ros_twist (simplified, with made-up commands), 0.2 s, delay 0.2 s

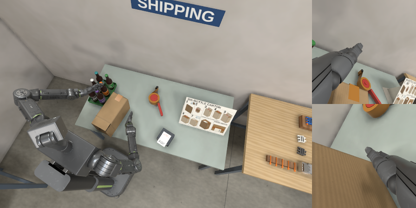R 478 18 888, 19 97 -12, 73 -22 -64, 23, tips 47 87 62, 23 120 82, 4 127 89, -15 121 82, -34 103 72. L 476 201 1122, 16 -97 -19, -96 -20 19, 25, tips 47 -87 62, 22 -121 81, 4 -129 86, -15 -120 85, -33 -102 74. Base. Camera 126 -495 2370, 35 19 -91, 49 -87 0

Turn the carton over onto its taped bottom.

right_twist: {linear: {x: -0.067, y: 0.018, z: -0.026}, angular: {x: -0.02, y: -0.62, z: -0.01}}
right_gripper: {position: 0.024}
right_thumb: {thumb_x: 0.000, thumb_y: 0.000, thumb_z: 0.000}
right_index: {index_x: 0.000, index_y: 0.000, index_z: 0.000}
right_middle: {middle_x: 0.000, middle_y: 0.000, middle_z: 0.000}
right_ring: {ring_x: 0.000, ring_y: 0.000, ring_z: 0.000}
right_little: {little_x: 0.000, little_y: 0.000, little_z: 0.000}
left_twist: {linear: {x: -0.091, y: 0.005, z: -0.235}, angular: {x: -0.37, y: -0.21, z: 0.27}}
left_gripper: {position: 0.025}
left_thumb: {thumb_x: 0.000, thumb_y: 0.000, thumb_z: 0.000}
left_index: {index_x: 0.000, index_y: 0.000, index_z: 0.000}
left_middle: {middle_x: 0.000, middle_y: 0.000, middle_z: 0.000}
left_ring: {ring_x: 0.000, ring_y: 0.000, ring_z: 0.000}
left_little: {little_x: -0.005, little_y: -0.013, little_z: -0.013}
cmd_vel: {linear: {x: 0.000, y: 0.000}, angular: {z: 0.00}}
